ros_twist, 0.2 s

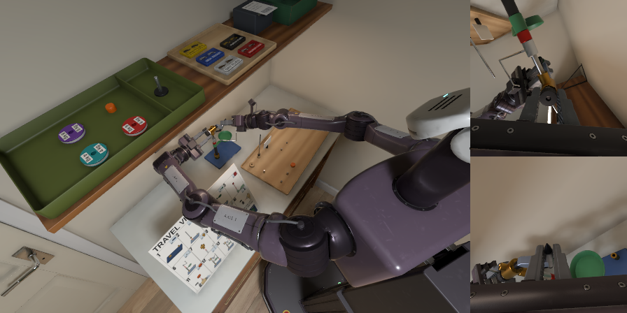R 735 163 217, 64 68 -35, 29 -64 -71, 12. L 690 267 232, 41 -91 -1, 80 36 48, 24. Base. Camera 15 390 988, 55 -20 -81, -41 -91 -5

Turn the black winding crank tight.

right_twist: {linear: {x: 0.000, y: 0.000, z: 0.000}, angular: {x: 0.00, y: 0.00, z: 0.00}}
right_gripper: {position: 0.000}
left_twist: {linear: {x: 0.002, y: 0.000, z: 0.001}, angular: {x: 0.22, y: -0.53, z: -0.01}}
left_gripper: {position: 0.000}
cmd_vel: {linear: {x: 0.000, y: 0.000}, angular: {z: 0.00}}
